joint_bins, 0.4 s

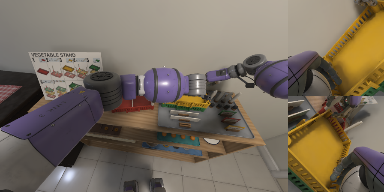R joints 69 65 -61 65 117 -61 -101, 524 -424 108, 37 -9 -92, 22 97 -1, 26, tips 15 27 124, 24 67 125, 6 67 125, -10 40 66. L joints 86 -13 -94 76 35 -92 73, 446 -182 107, 6 25 -97, -98 22 -1, 25, tips 15 -27 124, 24 -68 125, 6 -67 125, -10 -41 66. Torso joints 517. Base. Head -4 50. Camera 107 -5 528, 64 -5 -76, -7 -100 0

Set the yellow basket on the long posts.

118 121 130 115 134 131 113 31 128 132 128 128 123 128 128 124 128 128 128 128 112 125 129 119 112 131 123 32 128 124 128 128 132 128 128 132 128 128 128 128 128 128 128 128 128 128
